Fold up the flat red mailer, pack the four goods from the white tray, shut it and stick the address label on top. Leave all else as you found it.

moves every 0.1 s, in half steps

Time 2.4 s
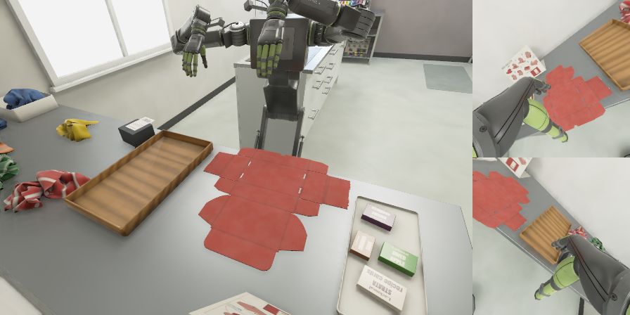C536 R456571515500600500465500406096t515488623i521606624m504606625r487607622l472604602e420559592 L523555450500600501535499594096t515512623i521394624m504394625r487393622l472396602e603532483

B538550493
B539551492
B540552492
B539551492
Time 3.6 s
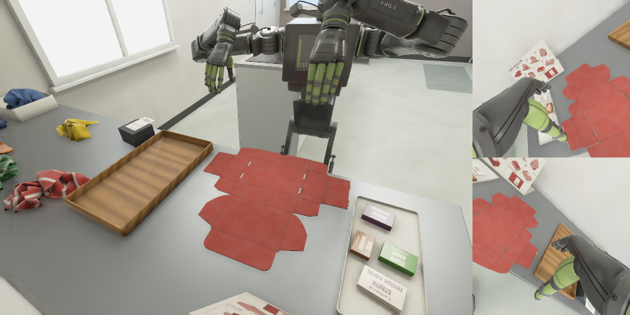C536 R485571466500600500460500408096t515488623i521606624m504606625r487607622l472604602e455558545 L548555398500600501540499592096t515512623i521394624m504394625r487393622l472396602e630531424

hold
hold
hold
hold
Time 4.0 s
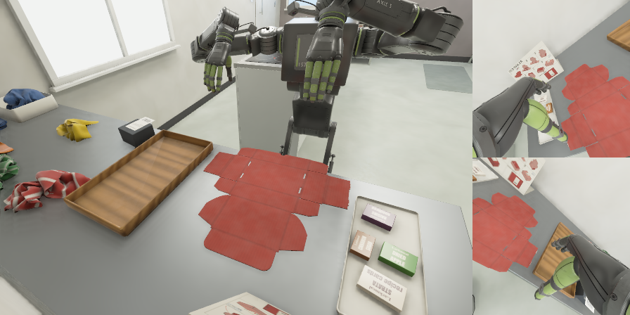C536 R484571468500600500460500408096t515488623i521606624m504606625r487607622l472604602e455558545 L547555400501600501540499592096t515512623i521394624m504394625r487393622l472396602e630531424

hold
hold
hold
hold
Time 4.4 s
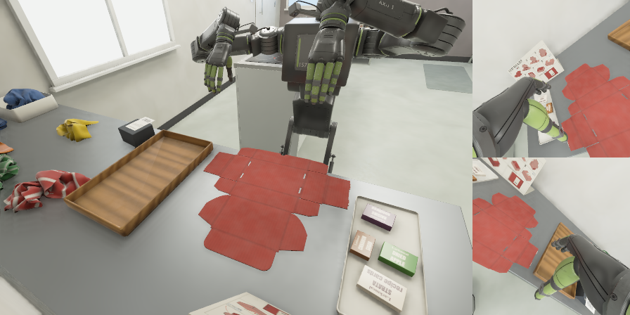C536 R485571467500600500460500408096t515488623i521606624m504606625r487607622l472604602e455558545 L548555399501600501540499592096t515512623i521394624m504394625r487393622l472396602e630531424

hold
hold
Li498500500m500513500r500505501
Li496500500m500539491r500528499l501515506
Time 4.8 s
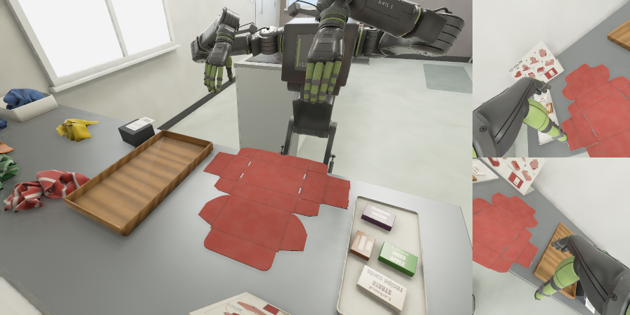C536 R484571467500600500460500408096t515488623i521606624m504606625r487607622l472604602e455558545 L548555399501600501540499592096t515512623i520394624m504401625r487396622l472396602e630531424

Li495500500m501557468r501560478l505546502
Lm502548453r502560452l507564478
Li498500500m502525459r504537447l506549454
Ll503522458
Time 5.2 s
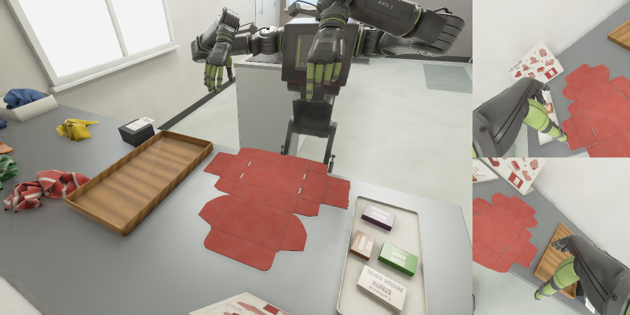C536 R485571467500600500460500408096t515488623i521606624m504606625r487607622l472604602e455558545 L548555399501600501540499592072t515512623i516396624m506456579r490460573l478463574e630531424

Lm501501492l500501478
Lr500499497l500499493
Lm500500499r500500499l501499497
Ri498500500m500487500r500495501 Ll501500497
Ri496500500m500461491r500472499l501485506
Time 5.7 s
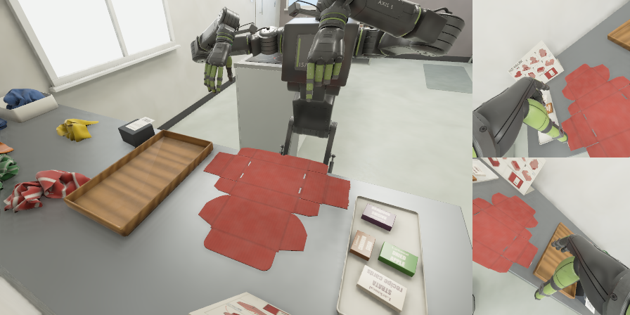C536 R485571467500600500460500408096t515488623i521606624m504604625r487606622l472604602e455558545 L548555399501600501540499592072t515512623i516395624m506457574r490460567l479461561e630531424

Ri495500500m501443468r501440477l505454502 Ll500500499
Rm502452453r502440452l507436478
Ri498500500m502475459r504464447l506451454
hold
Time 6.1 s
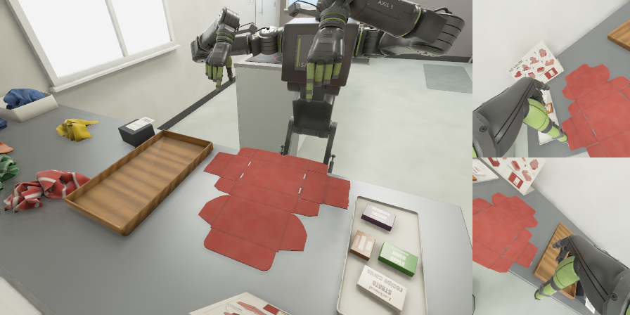C536 R485571467500600500460500408072t515488623i516604624m506545582r490540580l478540585e455558545 L548555399501600501540499592072t515512623i516395624m506457574r490460566l478461560e630531424

Rm501499492r500500487l501499476
Rl500501492
Rm500500499r500500499l500501497
R507498500499500498500
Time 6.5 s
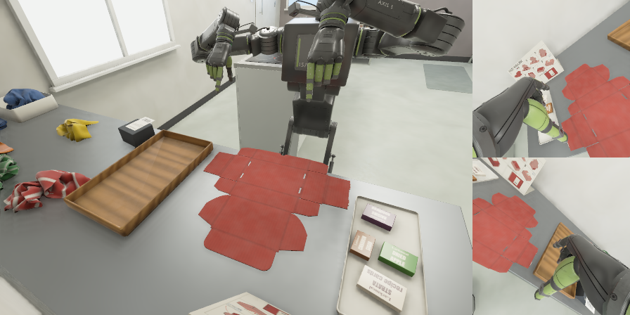C536 R485571467500600500460500408072t515488623i516605624m506544574r490540567l478539560e455558545 L548555399501600501540499592072t515512623i516395624m506457574r490460566l478461560e630531424

R513502498499498496500
R519504497499496491500
R524506493498496487500
R533510492499494481500
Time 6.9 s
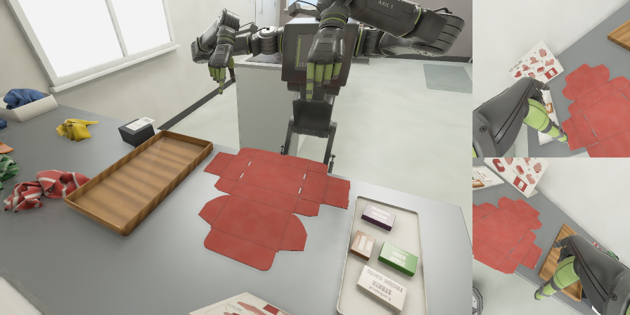C536 R488572466507600499463502407072t515488623i516605624m506544574r490540566l478539560e455559544 L548555399501600501540499592072t515512623i516395624m506457574r490460566l478461560e630531424

R542510491498492475500e501504502
R549510491497494471500e501502504
R555508492498494465500e501506504
R561506490497494461500e501510504
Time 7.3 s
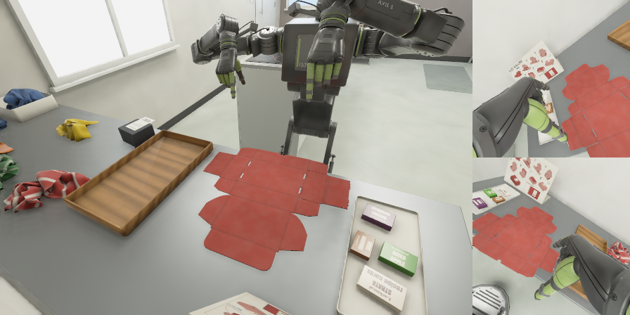C536 R499575464529596499469509405072t515488623i516605624m506544574r490540566l478539560e455561545 L548555399501600501540499592072t515512623i516395624m506457574r490460566l478461560e630531424

R565502490497496456500e503510501
R571496491500496450500e501514502
R574488491501498444500e501514502
R572480492502502438500e502514506
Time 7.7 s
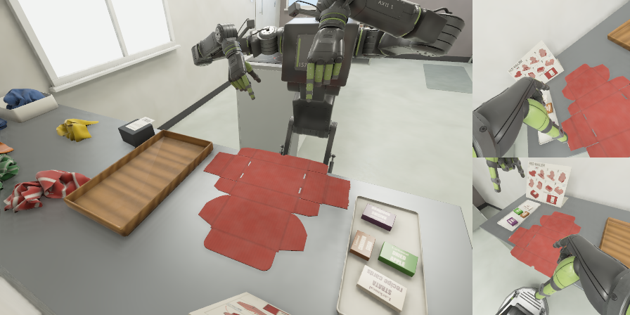C536 R516574462562578501477519405072t515488623i516605624m506544574r490540566l478539560e455563545 L548555399501600501540499592072t515512623i516395624m506457574r490460566l478461560e630532424

R567470491503504433500e503514508
R559460487505508429500e503518505
R549452484509514424500e503516505
R535446476513518419500e503516508
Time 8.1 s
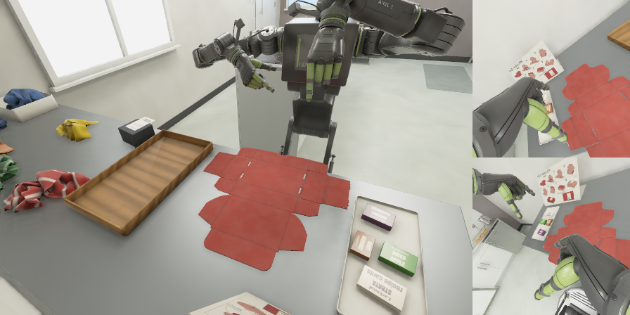C536 R530564459594535498486534407072t515488623i516605624m506544574r490540566l478539560e456566547 L548555399501600501540499592072t515512623i516395624m506457574r490460566l478461560e630531424

R514444471516522417500e504516507
R494444463518526413500e504518507
R472452456521530413500e504520509
R448464448524536411500e506518508
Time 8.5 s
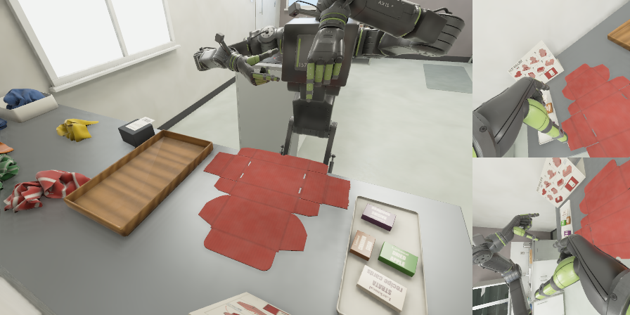C536 R529550450594472480498554416072t515488623i516605624m506544574r490540566l478539560e457570549 L548555399501600501540499592072t515512623i516395624m506457574r490460566l478461560e630531424

R426480444530540409500e505518511
R403506442535544409500e505518511
R389534447536550410500
R376566456540556413500
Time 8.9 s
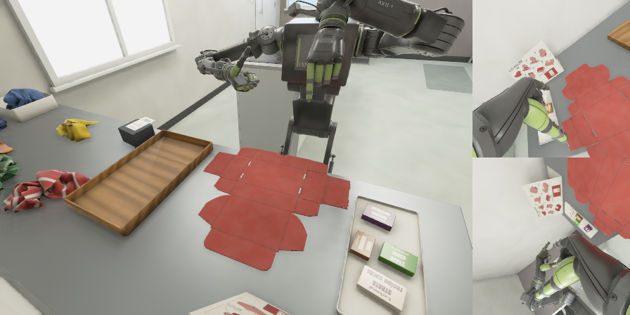C536 R506549435545432442516570430072t515488623i516605624m506544574r490540566l478539560e458574551 L548555399501600501540499592072t515512623i516395624m506457574r490460566l478461560e630531424

R370600472544558415500
R371630491546562418500e506516513
R380656516550566420500e508520512
R394674543553568425500e508518512
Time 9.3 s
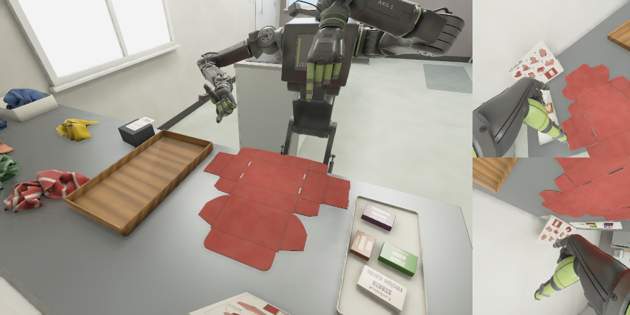C536 R474578431470454416535576445072t515488623i516605624m506544574r490540566l478539560e459577555 L548555399501600501540499592072t515512623i516395624m506457574r490460566l478461560e630531424

R415664560548570429500
R442628549534572426500
R471572517513574419500e510540447
R497536488499576413500e511538420
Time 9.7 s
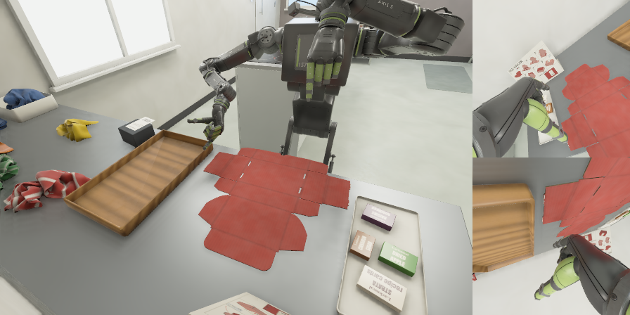C536 R457609440419509442549565442072t515488623i516605624m506544574r490540566l478539560e461583551 L548555400501600501540499592072t515512623i516395624m506457574r490460566l478461560e630531424

R516526474503564418500e514532413
R528524474511544427500e513520426
R535518476514526435500
R544508475513516438500
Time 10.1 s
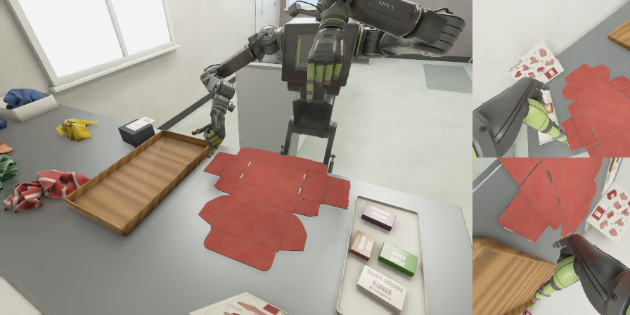C536 R462616435424559474556539427072t515488623i516605624m506544574r490540566l478539560e464588535 L548555399501600501540499592072t515512623i516395624m506457574r490460566l478461560e630531424

R555500475512512439500
R562488475511508442500e512498446
R568480476512506443500e510492447
R572470478512502446500e511492452
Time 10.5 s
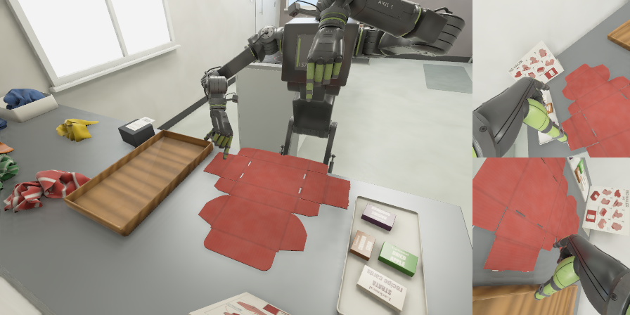C536 R476616430457589486564519426072t515488623i516605624m506544574r490540566l478539560e467588524 L548555399501600501540499592072t515512623i516395624m506457574r490460566l478461560e630531424

R573462482511498449500e514494452
R569454485511496452500e513492455
R566450487510494454500e512490458
R563448489508494458500e513490462
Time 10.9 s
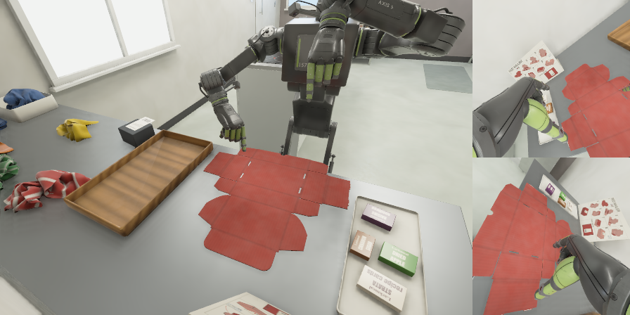C536 R493607427493600493570501429072t515488623i516605624m506544574r490540566l478539560e469586514 L548555399501600501540499592072t515512623i516395624m506457574r490460566l478461560e630531424

R559446491507492461500e516492463
R558452492508486468500e516488460
R555474489506478484500e517484457
R543504488502476503500e516484460
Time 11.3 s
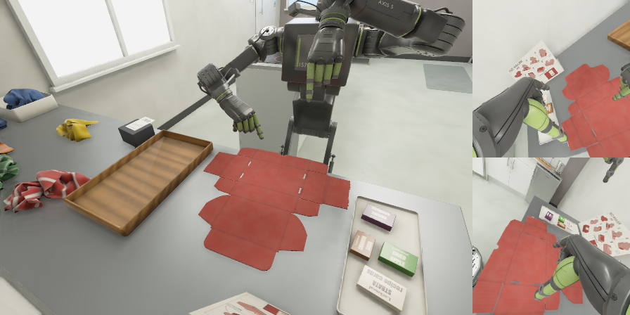C536 R506598425515599500577488437072t515488623i516605624m506544574r490540566l478539560e472583506 L548555399501600501540499592072t515512623i516395624m506457574r490460566l478461560e630531424

R527522489500478514500e514490471
R516524492498482516500e511492478
R508520494497486514500e508492483
R507514496498490511500
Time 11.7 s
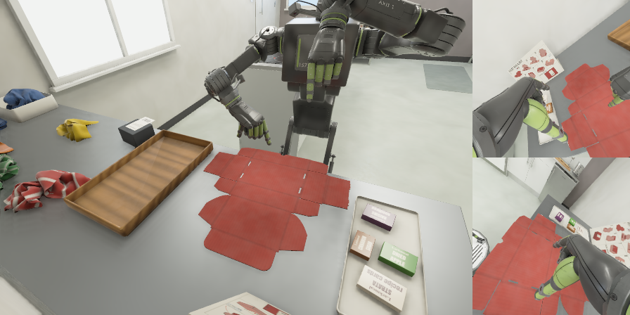C536 R510603422504600501586497449072t515488623i516605624m506544574r490540566l478539560e474581501 L548555399501600501540499592072t515512623i516395624m506457574r490460566l478461560e630531424

R506510498498492508500
R503504501499496506500
R501500502
hold
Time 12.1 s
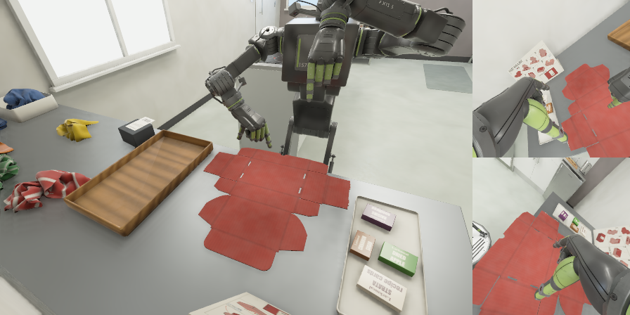C536 R510605422500600500588500452072t515488623i516605624m506544574r490540566l478539560e475581500 L548555399501600501540499592072t515512623i516395624m506457574r490460566l478461560e630531424

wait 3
R502496503
hold
R504496502
hold
hold
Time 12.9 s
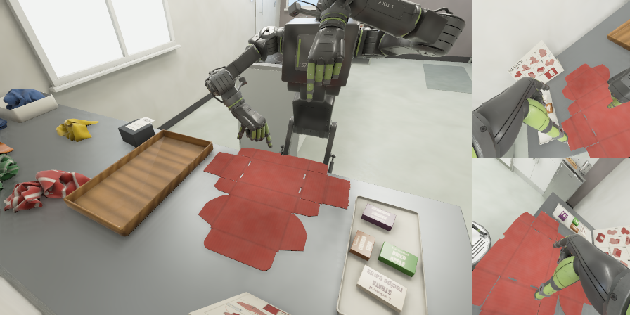C536 R510605422500600500588500452072t515488623i516605624m506544574r490540566l478539560e475581500 L548555399501600501540499592072t515512623i516395624m506457574r490460566l478461560e630531424

R509512499t500502501i500498501 L504526492498510501500t500497501i499502501
R515526497t500506502i500494502m500500499r500500499l501500499 L507556481498518501500t500493502i500506502m500500499r500499499
R518530495t500504501i499496501m499500500 L510566476499522503500t500496501i500504501m499500500
R519528492t500511503i500490503m500500499 L510564479498522504500t500492502i500507502m500500499l500500499
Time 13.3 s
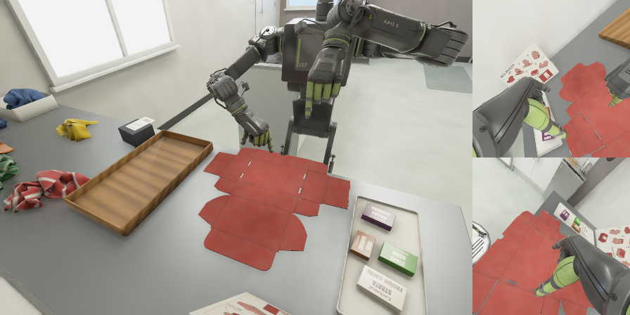C536 R513610420500600500587500452064t515493624i515600626m506544574r490540566l479539559e477583500 L549567395499600500552500586064t515507625i515401626m506457574r490459566l478461560e635539423

R518530495498498501500t500521503i500480503m500500497r500500497l500500498 L510562479498522504500t500481503i500519503m500500497r500500498l501499498
R518530498t500504500i500499500m500500501r500500501l500500501 L508562480498522504500t500496500i500500499m500500501r500500501l501500500
R518530498t500497498i500506498m500500501r500500501l500500501 L507564478498522504500m500500501e523538499
R517530496t500492498 L507564478498522504500i500492498l500500501
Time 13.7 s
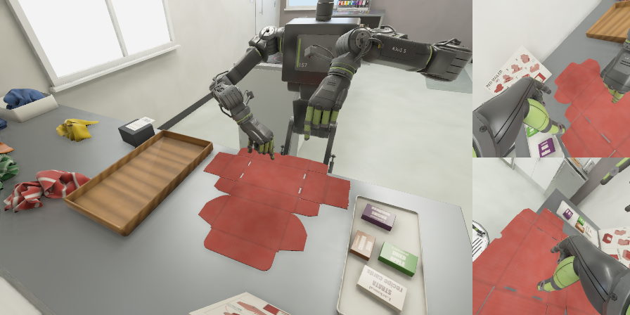C536 R517618419500600500588500452053t515500625i515591628m506544574r490540566l479539560e479587499 L550582390497600499566503575055t515500625i515405626m506457574r490460566l479461559e642548422

R515528494500500500500t500499499 L507564478498522504500t500501499i500501499
R517528496t500503500i500499498 L507564478497522502500t500498500
R517532496i500501499 L507564478497522502500t500497500
R517534496t500503500i500508498 L505562479498522504500t500497500i500504498
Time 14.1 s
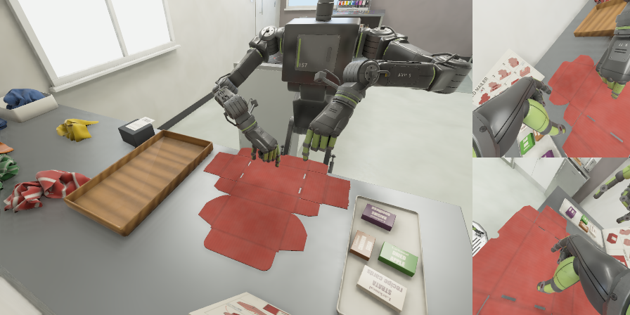C536 R520625417500600500588500452052t515501625i516592626m506544574r490540566l479539560e482590498 L552597384495600497577506563052t515499625i515408625m506457574r490459566l479461559e646557423

R512540499t500503499 L505562479499524503500i500505496
R507548500 L507564478499524503500t500496498i500506493
R506550501t500505499i500495501 L507564478498522504500t500494494i500505492
R504550502t500512501i500482503m500500498r500500497l500500498 L507564478497522502500i500504492e496528505
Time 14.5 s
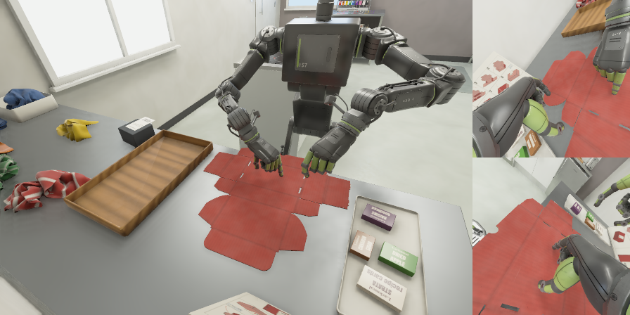C536 R522636417500600500588500452050t515506624i515598626m506544574r490540566l479539560e485594499 L553612379492600498587508548042t516493622i516416617m506457574r490459566l479461559e647565424

R501544504t500498500i500491500m500500501r501500500l501500500 L505562479497522502500t499497493i499504492
R498540504t500506501i500494501m500500499r500500499l500500499 L505562479498522504500t499496491i500504492
R494544506t501518498i500480501m500500498r500501498l500500498 L506564477498522504500t500495491i501504494
R493544507505500504500t502534494i502465498r500500497l500500497 L502566474497522502500t500495492i501505496
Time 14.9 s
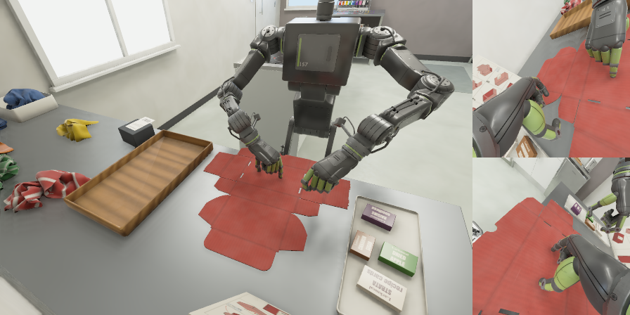C536 R523637416501600498588498452044t515510624i516593627m506544572r490541564l478539558e486595499 L555625375489599498594511533034t515488611i516421608m506457574r490459566l479461559e644573425

Rt502532495i502466498m500500497r500500497 L500568476497520502500t501495494
Rt502529495i502465498m500500497r500500497l501501498 L500568478498518501500t501496496
R485544513t501507499i502471498m500500497r500500497l501501498 L500560486498512501500t501497498
Rt500497502i501477498m500500497r500500497l501501498 L497552495497506499500t500496499i500505499m500500499r500500498l500500499
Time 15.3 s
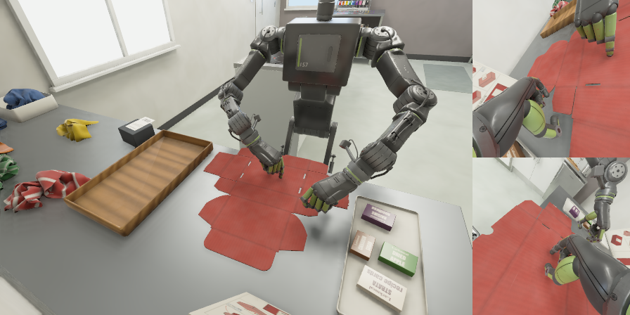C536 R525637415505600496588493453009t517540620i516584628m506544569r490540560l479540555e487596499 L556640371488599498597512522028t516483607i516424607m506457574r490459566l479461559e636581427

Rt499493502i501480498m500500497r500500497l500500498 L494544499t500499500i500500501m500500501r500501500l500501500
Rt499493502i501480499m500500497l500500498 L493534500t500499500l500500501
Ri501480499m500500497r500501498l500500498 L496520501500502500500m500500501r500500501l500500501
Ri501480499m500500497l500501498 Li500499500
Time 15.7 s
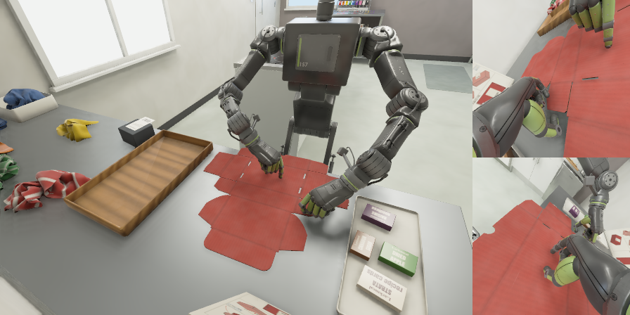C536 R524637415505600496588493453016t516534622i515587627m506544565r491541558l479540553e487596499 L555645371488599498597512521026t516481606i516425608m506457575r490460566l479461560e632584428

Ri501479499m500501498r499501498 L498510501500500500500
Rt500499500i501477499m500501498r499501499
Rl500501499
R483540511r500502499 Lt500501501
R483534511 L492510503
